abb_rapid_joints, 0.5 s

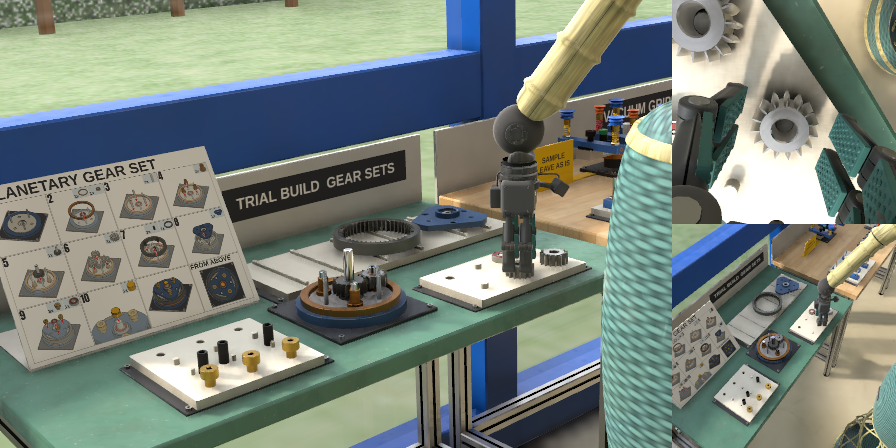R joints 160 32 -9 127 -48 -36 0, 543 -417 52, 0 0 -100, -37 93 0, 66. Torso joints 560. Camera -224 1076 615, 59 -75 -28, -79 -61 -6
MoveAbsJ [160.2,31.7,-8.9,127.2,-48.4,-35.9,-0.3], vmax, fine, tool0;
g_MoveTo 65.9;
Set_torso [560.1];

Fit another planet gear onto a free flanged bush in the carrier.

MoveAbsJ [159.8,31.6,-8.9,127.1,-48.5,-35.4,-0.1], vmax, fine, tool0;
g_MoveTo 37.9;
